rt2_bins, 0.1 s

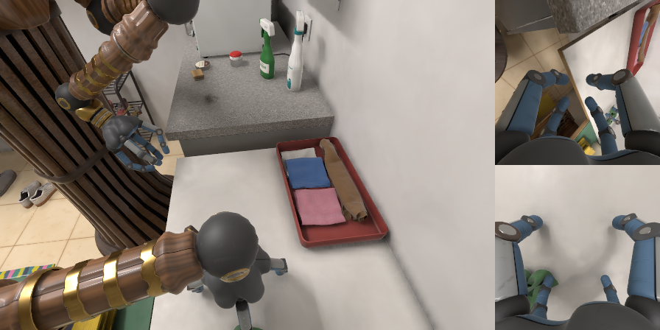R 735 -305 852, -6 12 -99, 87 50 0, 170, tips 0 -95 179, 95 0 179, 0 95 179, -96 0 179. L 344 -51 886, 67 6 -74, 46 75 48, 53, tips 0 36 179, 36 0 179, 0 -37 179, -36 0 179. Base. Camera 834 -444 1419, -26 62 -74, 94 33 -5

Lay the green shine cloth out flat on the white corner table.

0 125 132 128 128 128 128 33 128 128 128 128 128 128 128 128 128 128 128 128 128 128 128 128 128 128 186 128 128 128 128 128 128 128 128 128 128 128 128 128 128 128
